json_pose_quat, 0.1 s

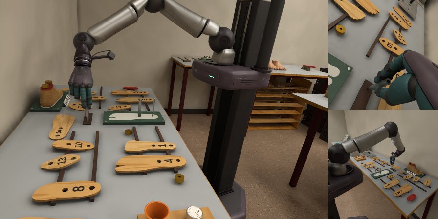R 662 17 74, 0 0 -100, 25 97 0, 4, tips 15 36 125, 25 53 126, 7 56 126, -10 41 61, -21 40 55. Base. Camera 798 830 378, -46 -81 -35, -88 46 10
{"arm": {"position": [0.662, 0.017, 0.074], "rotation": [0.000, -0.127, -0.992, 0.000], "gripper": 0.004, "thumb": [0.015, 0.036, 0.125], "index": [0.025, 0.053, 0.126], "middle": [0.007, 0.056, 0.126], "ring": [-0.010, 0.041, 0.061], "little": [-0.021, 0.040, 0.055]}, "base": [0.000, 0.000, 0.000]}

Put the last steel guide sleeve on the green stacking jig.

{"arm": {"position": [0.644, 0.020, 0.121], "gripper": 0.000, "thumb": [0.016, 0.042, 0.123], "index": [0.023, 0.049, 0.125], "middle": [0.006, 0.053, 0.124], "ring": [-0.010, 0.040, 0.061]}}
